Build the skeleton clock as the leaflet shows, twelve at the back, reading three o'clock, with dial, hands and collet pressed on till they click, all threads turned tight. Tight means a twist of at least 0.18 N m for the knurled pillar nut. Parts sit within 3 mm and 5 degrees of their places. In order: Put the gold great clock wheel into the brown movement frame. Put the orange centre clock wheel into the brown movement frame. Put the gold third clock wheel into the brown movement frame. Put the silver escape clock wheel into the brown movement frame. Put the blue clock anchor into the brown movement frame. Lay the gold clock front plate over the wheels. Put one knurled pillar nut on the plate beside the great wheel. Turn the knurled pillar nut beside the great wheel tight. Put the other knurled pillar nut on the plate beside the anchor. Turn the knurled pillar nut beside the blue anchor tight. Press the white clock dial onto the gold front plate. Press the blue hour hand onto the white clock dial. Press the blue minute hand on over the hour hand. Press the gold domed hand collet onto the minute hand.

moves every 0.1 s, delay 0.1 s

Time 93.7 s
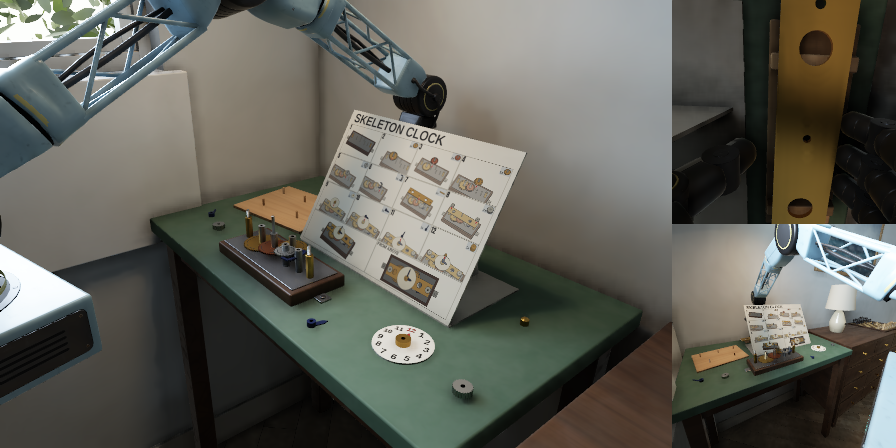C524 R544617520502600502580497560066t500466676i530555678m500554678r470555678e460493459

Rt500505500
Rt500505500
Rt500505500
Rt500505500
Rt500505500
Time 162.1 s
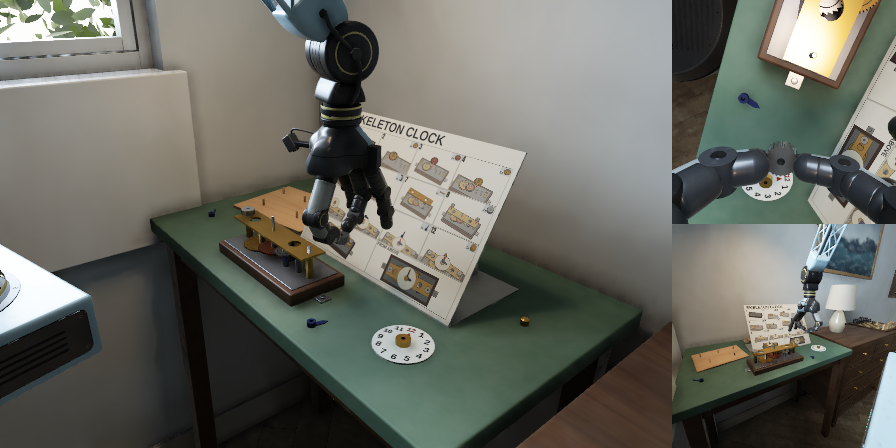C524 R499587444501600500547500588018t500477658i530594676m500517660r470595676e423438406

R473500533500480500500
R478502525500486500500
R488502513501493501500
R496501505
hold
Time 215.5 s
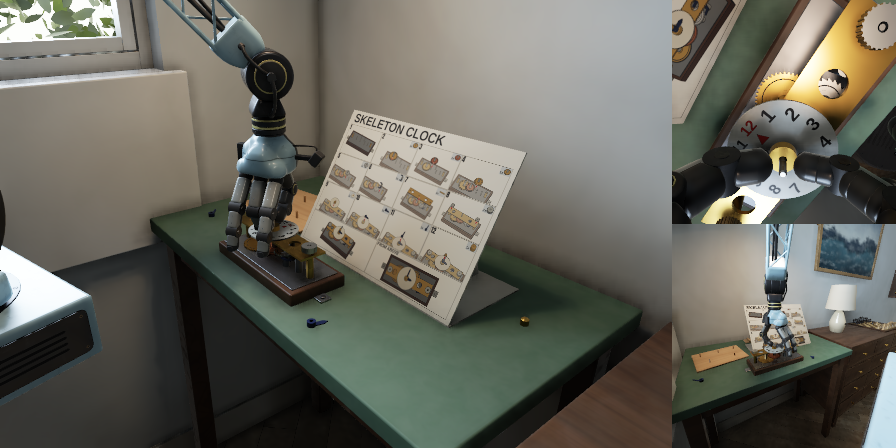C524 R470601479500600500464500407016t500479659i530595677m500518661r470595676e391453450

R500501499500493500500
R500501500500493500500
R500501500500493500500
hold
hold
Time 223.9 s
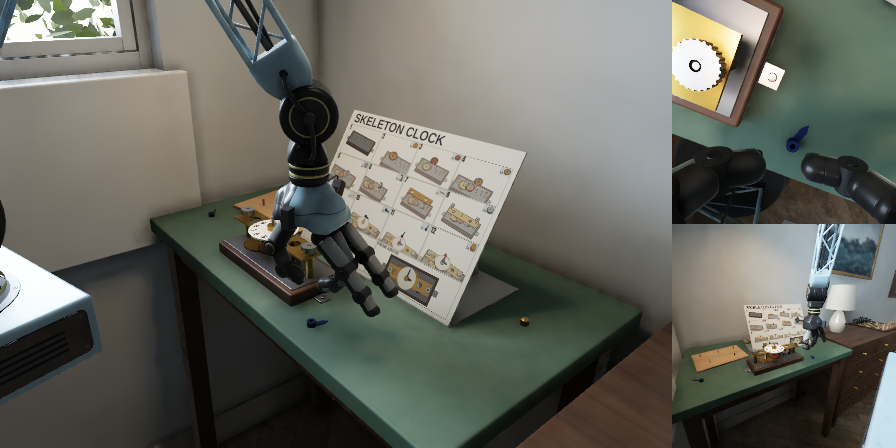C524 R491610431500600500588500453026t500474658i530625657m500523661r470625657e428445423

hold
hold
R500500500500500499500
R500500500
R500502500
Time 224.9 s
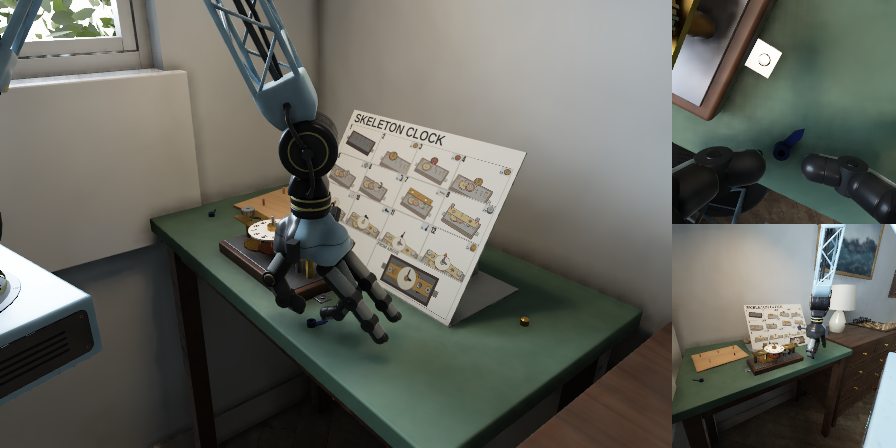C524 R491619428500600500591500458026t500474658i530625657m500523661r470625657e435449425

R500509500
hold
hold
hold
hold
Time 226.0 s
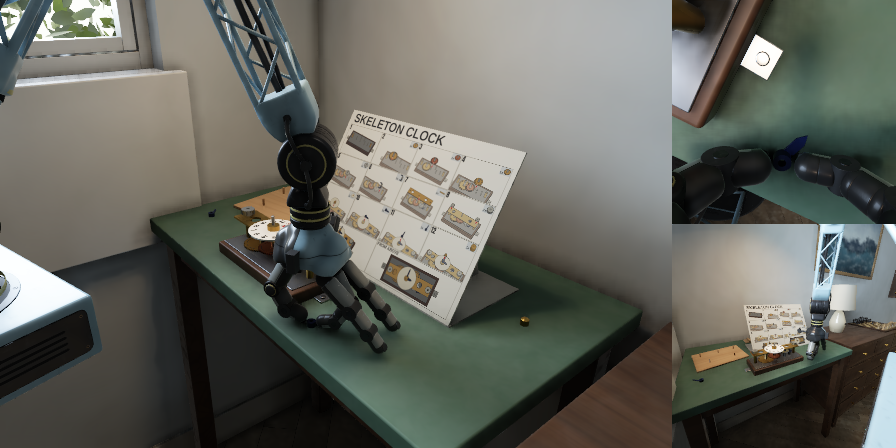C524 R490622428500600500591500458014t500479658i530625657m500516661r470625657e437450425

Rt500504500m500494500
Rt500504499m500498499
Rt500501498i500499501m500496497r500499501
Rt500502497i500495504m500494496r500495505
R500500500t500503498i500494505m500493497r500493506
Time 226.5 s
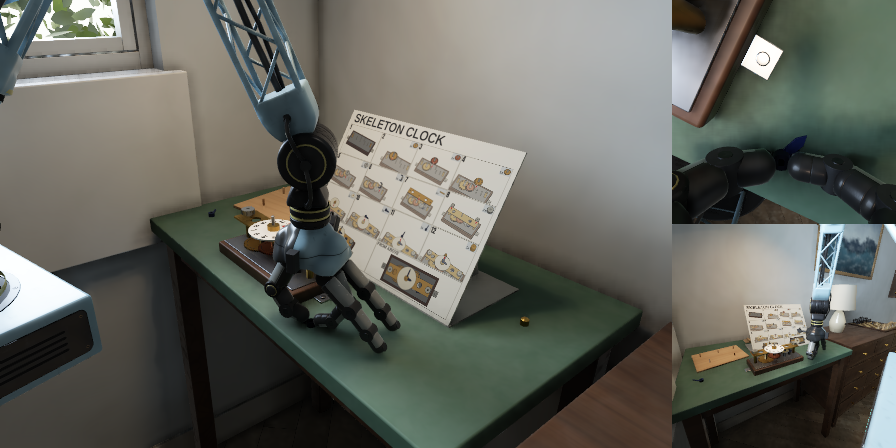C524 R490622428500600500591500458008t500481658i530623658m500512660r470623658e437450425

R500497500i500493506r500493506
R500495500i500492506
R500494500t500505498i500493505m500493497r500495504
R500493500i500494504m500492496r500495503
R500491500t500506497i500493505m500491495r500495503
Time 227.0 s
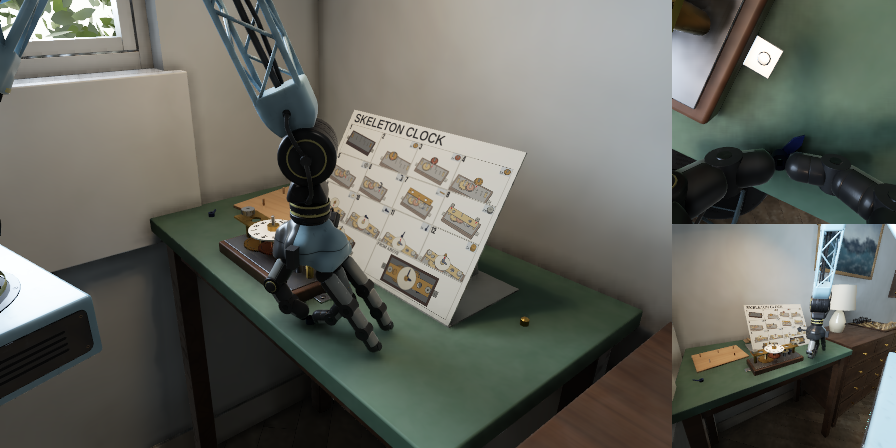C524 R490620428500600500591500458007t500481658i530613666m500511660r470614666e435449424

R500489499t500507497i500492505m500490495r500495503
R500486500499500500500i500493504r500492505
R500486500t500508496i500495503m500489494r500492505
R500491500i500494503m500488493r500492505
Ri500493503m500487493r500493504
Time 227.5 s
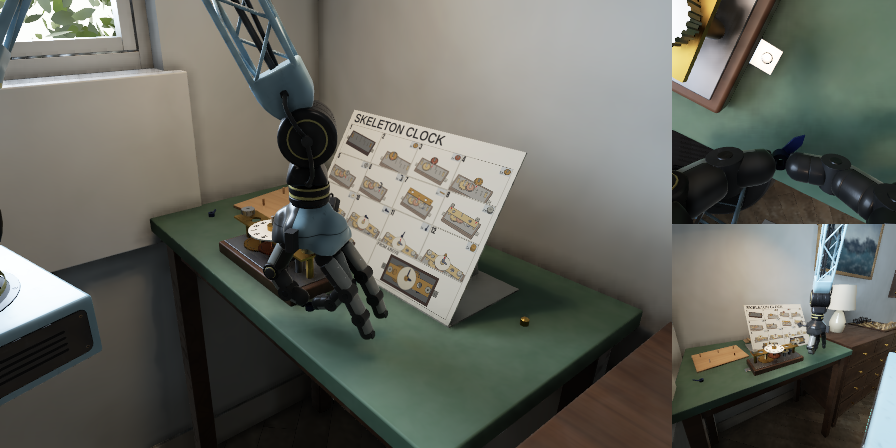C524 R490613428501600499591499458007t500481658i530603672m500512661r470604672e430446422

hold
Ri500495502r500496502
R498498503500502500500
R495491512500508500500r500497501
R490483520500514500500
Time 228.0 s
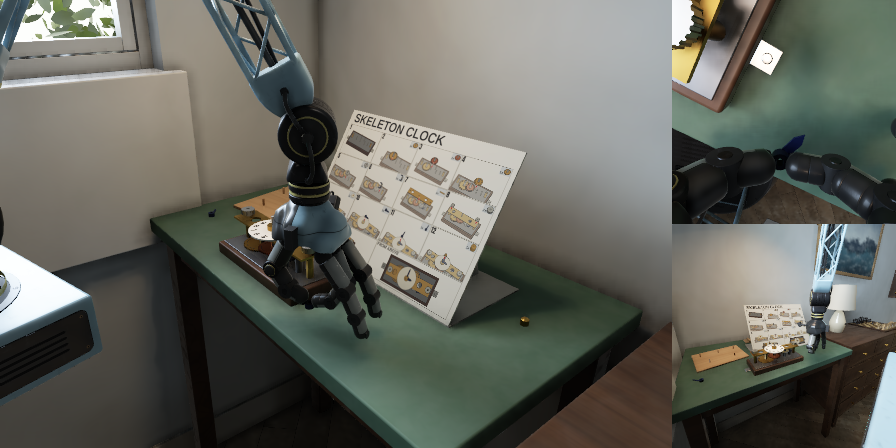C524 R490612430500600499588500453007t500481658i530596675m500511661r470597675e427445423

R487479525500518500500i500499501r500497501
R486480526500521500500
R486480528500523500500
R486480528500525500500
R486480529500526500500e471498509
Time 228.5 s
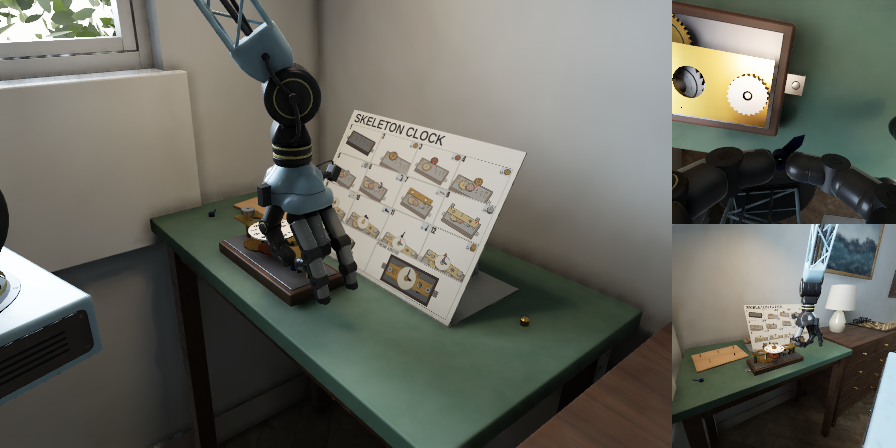C524 R482601444501600500563499422007t500481658i530595676m500511661r470595676e411442426

R487480531500528501500e471500510
R488481535500529500500
R490484537500530500500
R490488540500529500500
R489494542500528500500
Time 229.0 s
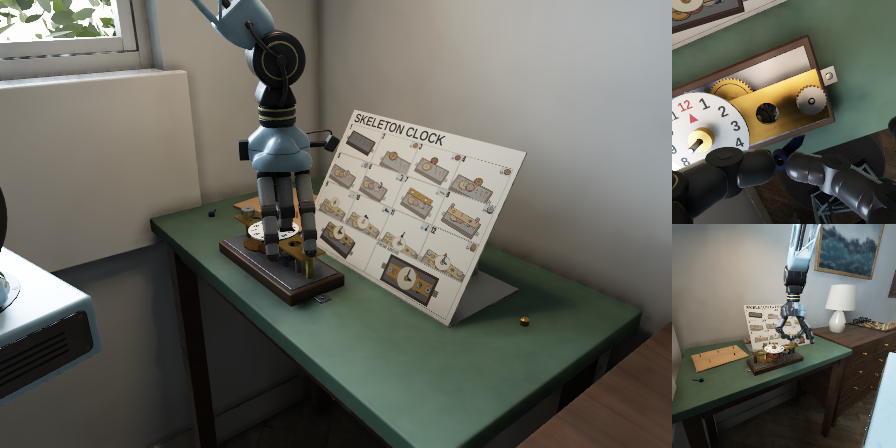C524 R476591463500600500513500401007t500481658i530595676m500511661r470595676e396443433

R488499540500525500500
R488503534500520500500
R491504523501513500500
R495502510501506500500
R499500502
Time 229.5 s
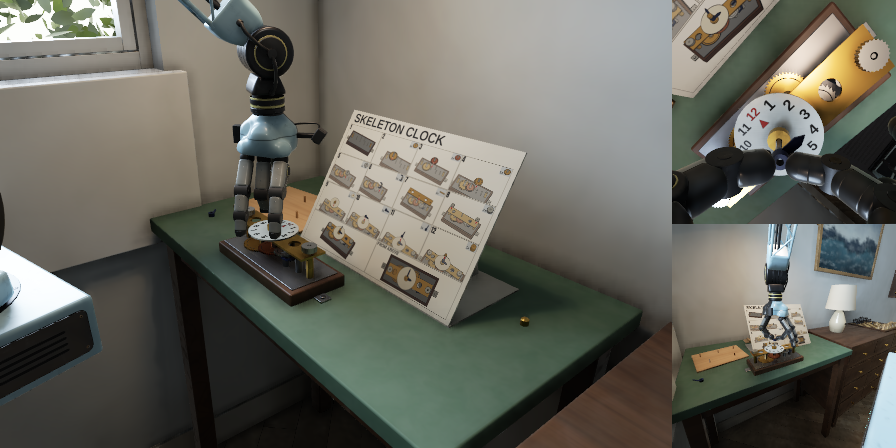C524 R470592478501600500481500402007t500481658i530595676m500511661r470595676e389448443

R500500500
hold
R500502499
R501504499501499501500
R501506500
R501506500
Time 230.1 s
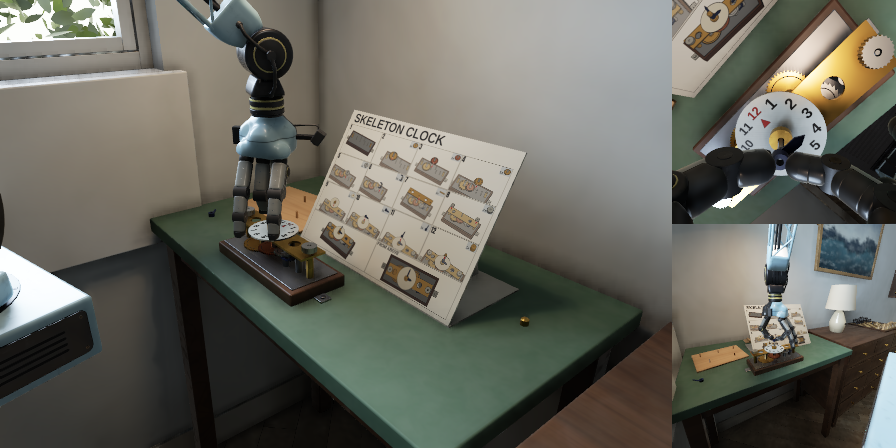C524 R471593478500600501482501402007t500481658i530595676m500511661r470595676e390449443

R500506499
R500505499
R500506500
R500508500
R500510500
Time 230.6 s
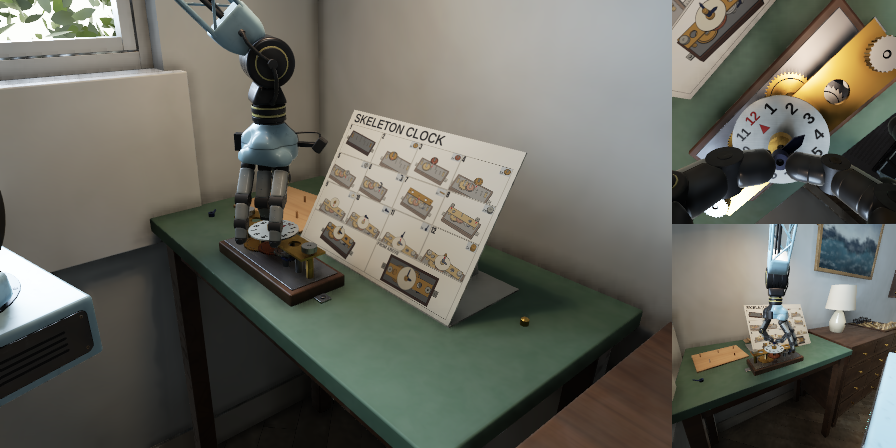C524 R471597478500600501482501402007t500481658i530595676m500511661r470595676e392450445

R500508500
R500507500
R500506500
R500509500
R500511500
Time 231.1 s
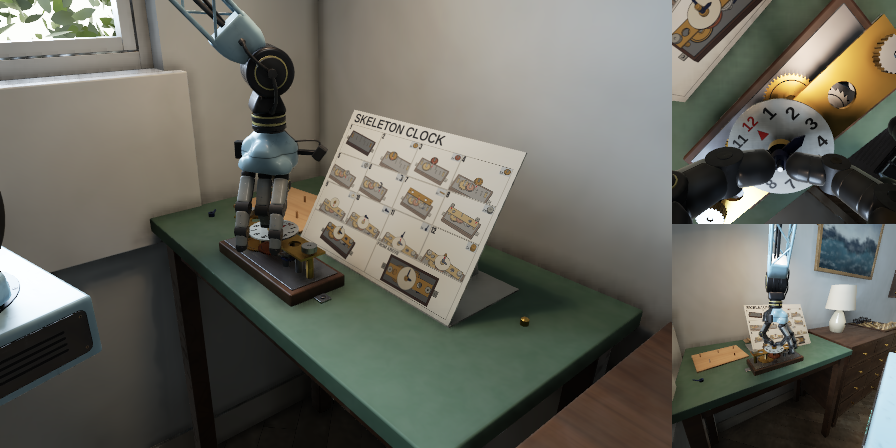C524 R471600478500600501482501402008t500481658i530595676m500512660r470595676e393451447

R500511500
hold
R500508500
R500504500
R500500500
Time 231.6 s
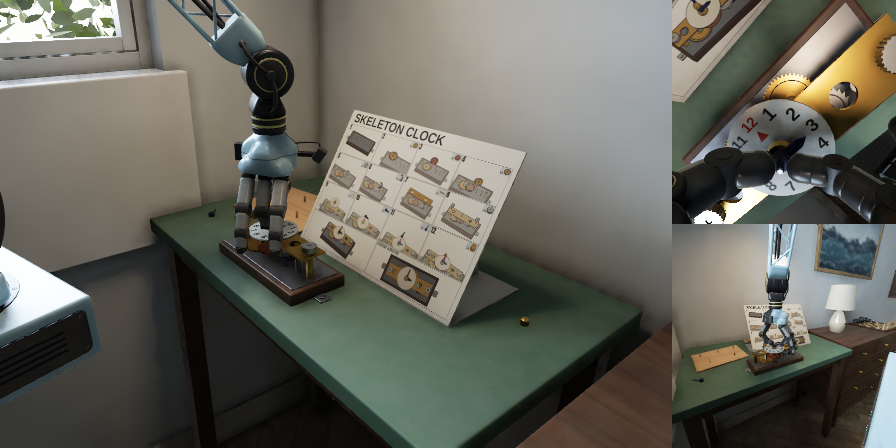C524 R471600478500600501482501402008t500481657i530595676m500512659r470595676e393451447

R500496500
R500495500
R500495500
hold
Rt500510494m500486491
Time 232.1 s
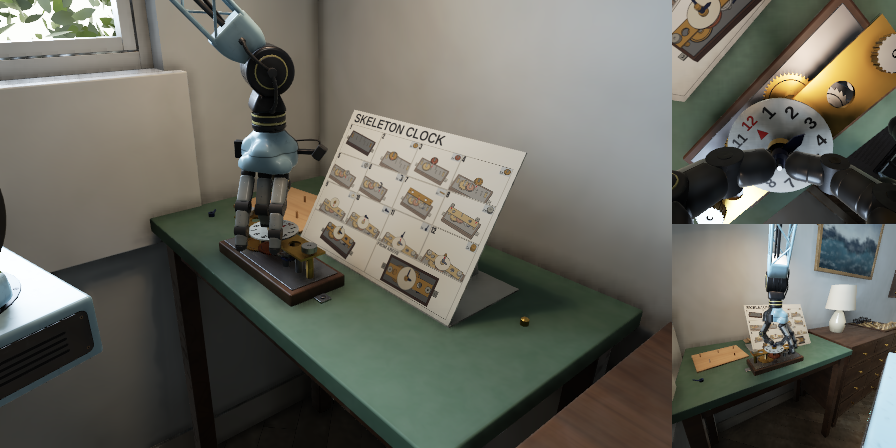C524 R471599478500600501482500402007t500481659i530595676m500511662r470595676e392451446

hold
Rt500505497m500492495
Rt500500499m500499500
R500497500t500499500m500501500
hold
Rt500498500m500502499
Rt500496500i500512494m500506499r500512494
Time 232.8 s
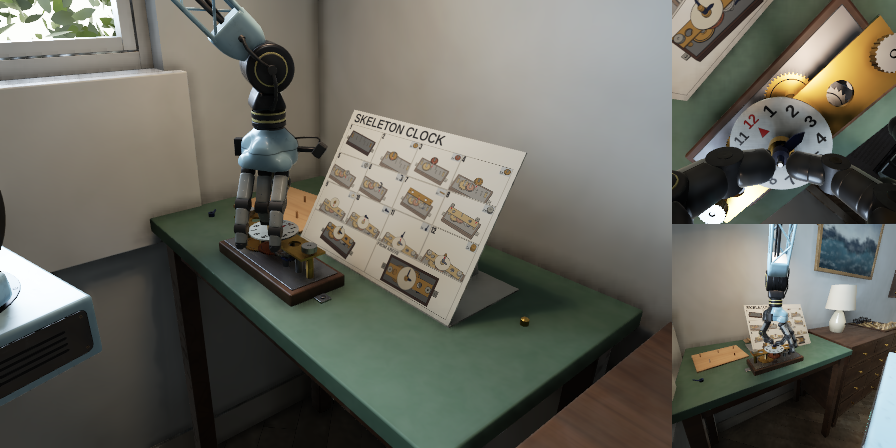C524 R471598478500600501482501402008t500481659i530595676m500512662r470595676e392450445

Rt500494499i500517491m500508499r500517491
Rt500492499i500520488m500510499r500517490
Rt500495499i500516489r500516489
Rt500498500i500513490r500513490
Rt500501500r500510492
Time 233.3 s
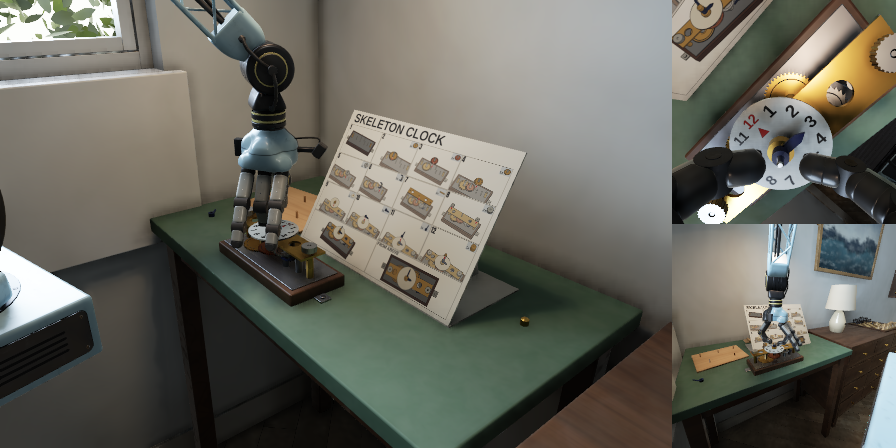C524 R471598478500600501482501402027t500473658i530620661m500523660r470619662e392450446

Ri500504496
Ri500502498
R501499500
R501495500r500501499
R500487500
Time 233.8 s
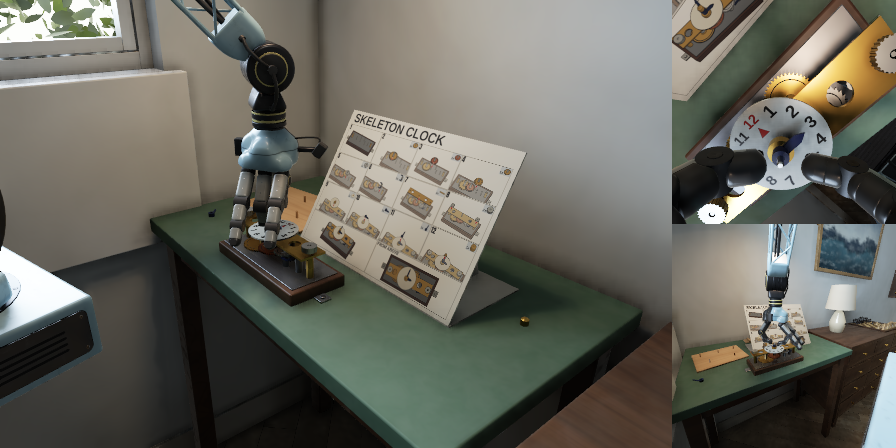C524 R471597478500600501482501402026t500475658i530624657m500524660r470624657e392450445

R495484507500498500500
R486488522500492500500
R478493536499485500500
R473495543499481500500
R470497544500479500500
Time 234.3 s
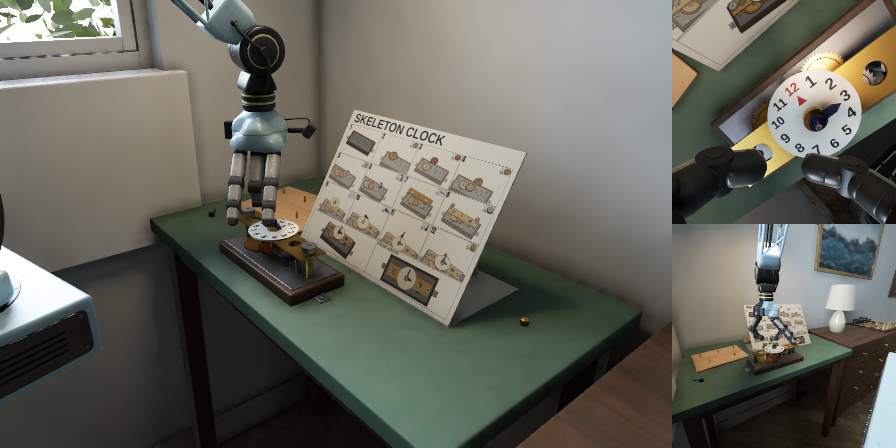C524 R462592491500600500501500400026t500475658i530624657m500524660r470625657e386449444

R467499544501477500500
R466501543501476500500
R465503541500476500500
R464506540500476500500e489508512
R464509540501475501500e491510514
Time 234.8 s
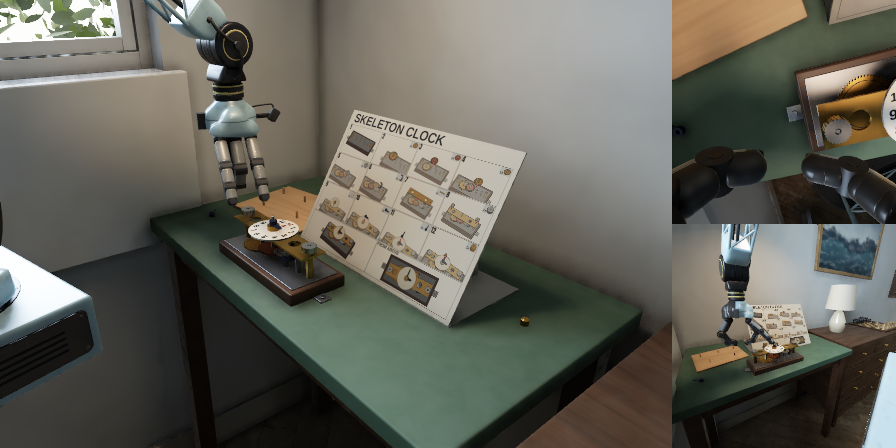C524 R444593514500600499545499410026t500475658i530624657m500524660r470625657e380452449

R466513540501475501500
R470518540501476501500
R474524539501478500500
R479530537501480500500
R485532531501483501500
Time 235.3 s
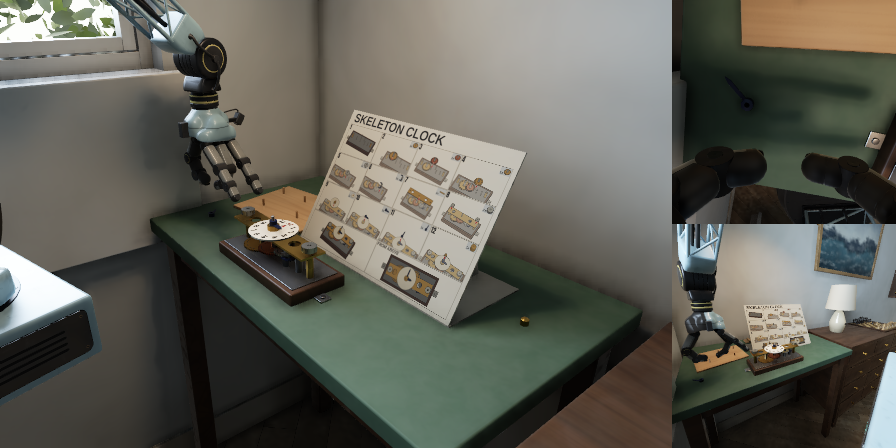C524 R428604535500600499578499438026t500475658i530624657m500524660r470625657e378462461

R492530522501487501500
R497522513501491500500
R499511505
hold
hold
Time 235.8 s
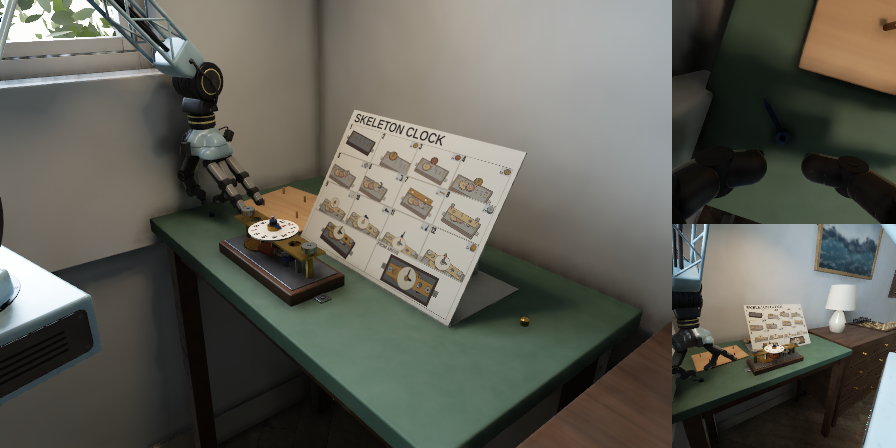C524 R425613542500600499586500450026t500475658i530624657m500524660r470625657e379469467

hold
hold
hold
R502499500
hold
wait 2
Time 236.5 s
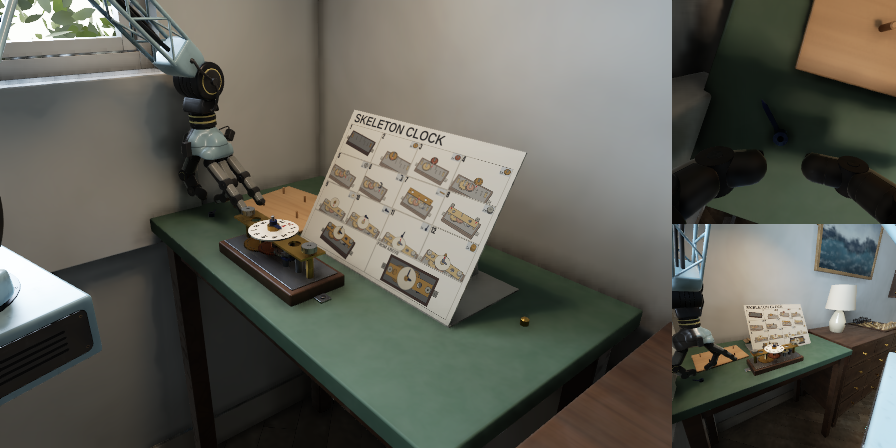C524 R426613542500600500586500449026t500475658i530624657m500524660r470625657e380469467

R499509501
R499517502501500500500
R499518502
R500513501
R499510501
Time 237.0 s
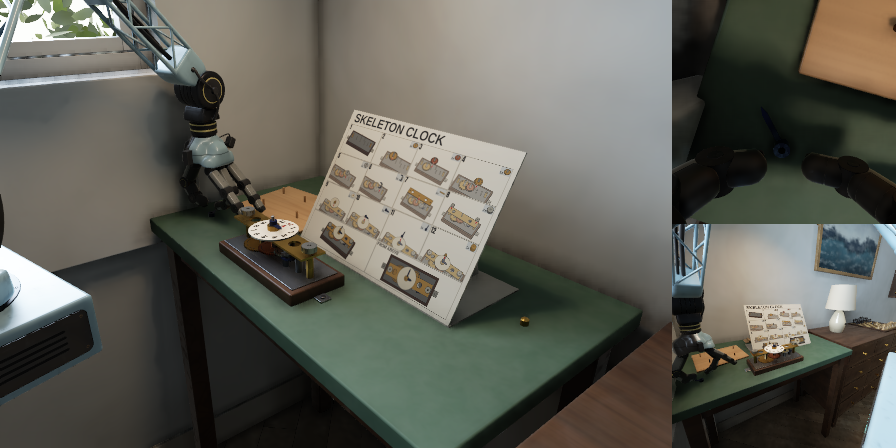C524 R426619543500600500586500449026t500475658i530624657m500524660r470625657e381472470

R500509501
R500505500
Rt500499501
hold
hold
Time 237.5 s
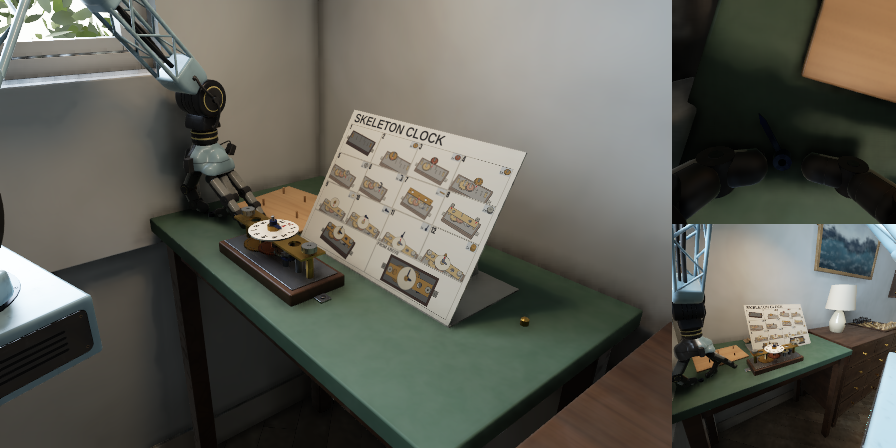C524 R426622543500600501586501449026t500475658i530624657m500524660r470625657e381473471

Rt500503500m500496500
Rt500505500m500495500
Rm500495500
R500500500t500504500m500495500
Rt500503500m500495500
Rt500503500m500495500
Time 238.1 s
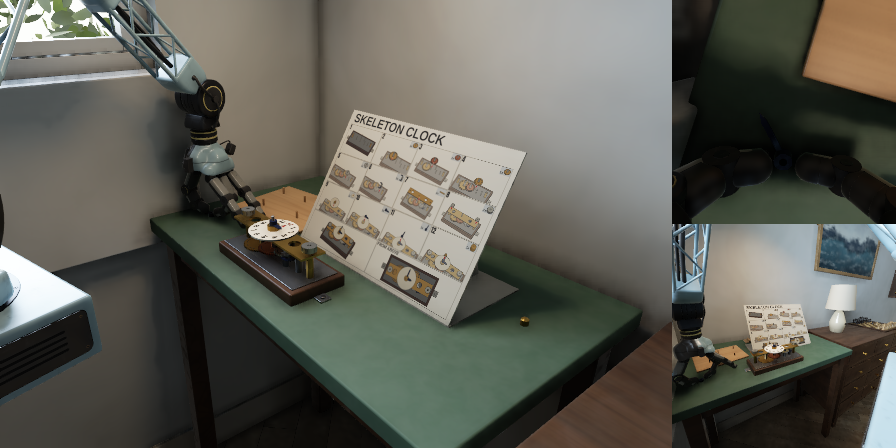C524 R425622543500600500586500449015t500480658i530624657m500517660r470625657e381473471

Rt500504499m500495500
Rt500504499m500495500
Rt500500499m500499499
Rt500502498i500498501m500496497r500498502
R500499500i500494505m500495497r500494505
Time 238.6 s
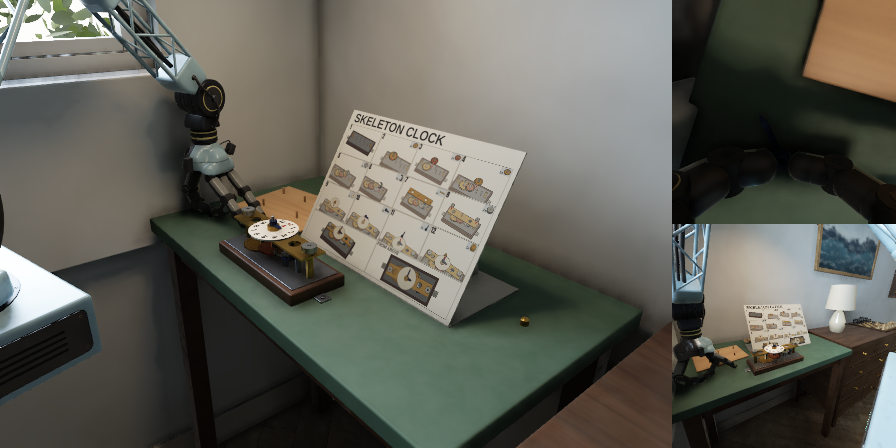C524 R426622543500600500586500449008t500482658i530624657m500513660r470625657e381473471

R500496500t500503499i500493506m500495498r500493506
R500494500t500503499r500493506
R500494500t500504498i500493505m500494497r500493505
R500493500i500493505m500493497r500494504
R500491500t500505497i500493505m500492496r500495503
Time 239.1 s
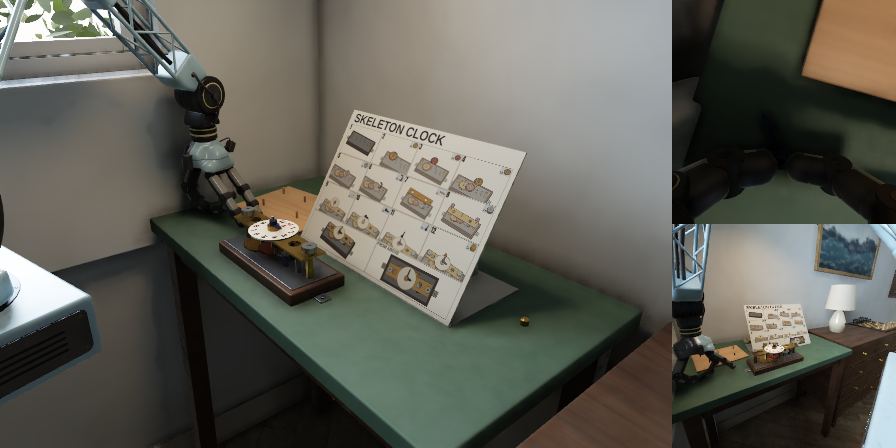C524 R426620543500600500586500449007t500482658i530615665m500512660r470614665e380472470

R500488499t500506497i500492505r500493505
R500485499i500493504m500491496r500492505
R500486500t500507497i500494504m500490495r500492505
Rt500507496i500494504m500489494
Rt500508496i500493503m500488494r500494503
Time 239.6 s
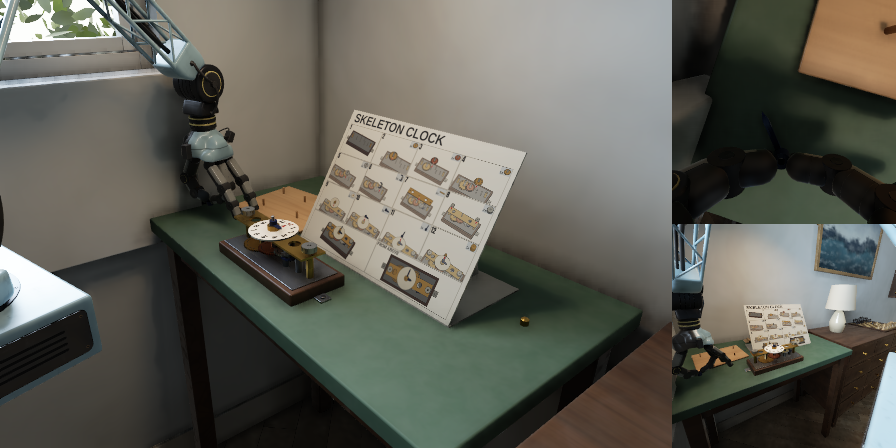C524 R426613543500600501586500449006t500482658i530605672m500512660r470604672e380469467

hold
Ri500496502m500488493r500495503
R504494497500503500500i500497502r500495502
R510484492500508500500
R517474486500515500500
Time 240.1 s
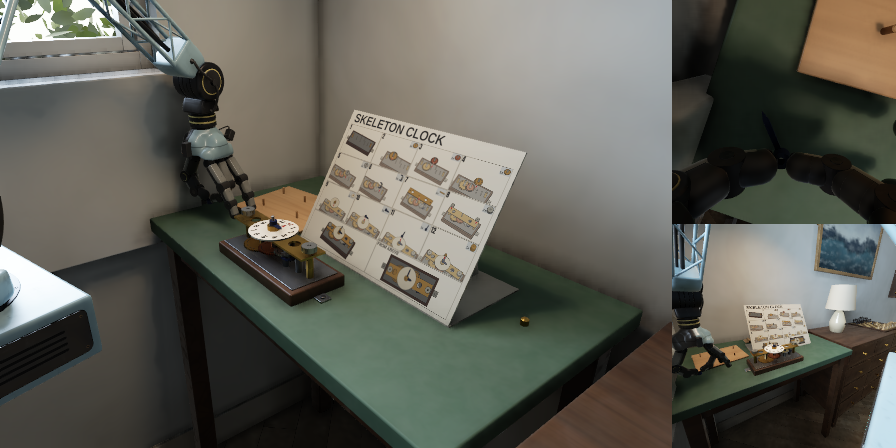C524 R427612542500600500584500447006t500482659i530597676m500512660r470596676e380467466

R522467480500522500500
R525466474499527500500
R527467470499529500500
R527471466499529500500e496485482
R528475464499528500500
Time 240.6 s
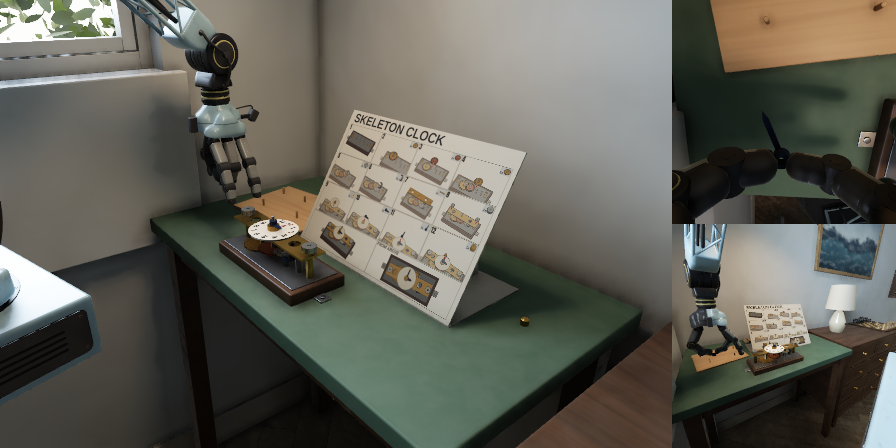C524 R439595529500600501553501415006t500482659i530596676m500512660r470595676e379457455

R529479462499523500500
R530483460499515500500
R530486458499508500500
R529490457
R528495456
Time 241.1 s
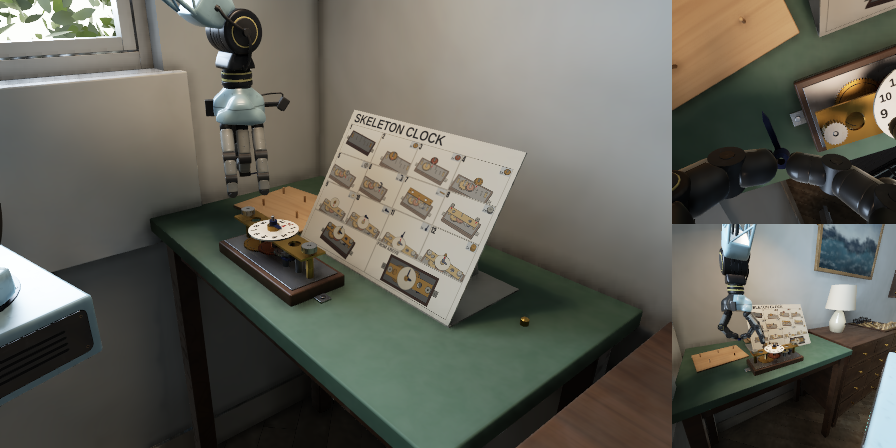C524 R455585508500600500524500403006t500482659i530596676m500512660r470595676e384449444

R527500456
R526505456
R524510457
R518514463
R510517471
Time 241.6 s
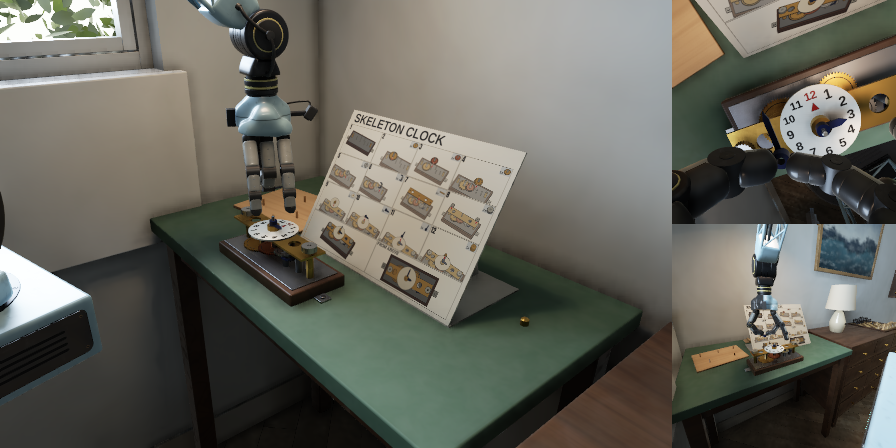C524 R469587485499600500524500403006t500482659i530596676m500512660r470595676e393445438

R504514482
R501507493
hold
hold
hold
